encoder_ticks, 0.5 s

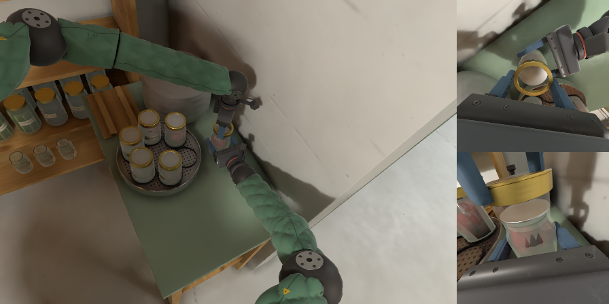R joints 76 13 -125 61 -110 -33 19, 961 121 881, 43 89 -16, 90 -43 1, 77. L joints 87 23 -108 68 94 -71 159, 957 112 972, -1 0 -100, -91 -41 1, 71. Torso joints 843. Base. Camera 374 -191 1811, 51 22 -83, 61 -78 16
2913,2197,626,2741,796,1669,2268,77,3033,2306,822,2819,3118,1241,3860,71,843,0,0,2048

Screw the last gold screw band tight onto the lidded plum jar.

2915,2198,626,2744,796,1671,2268,67,3024,2301,808,2811,3115,1262,3860,62,842,0,0,2048
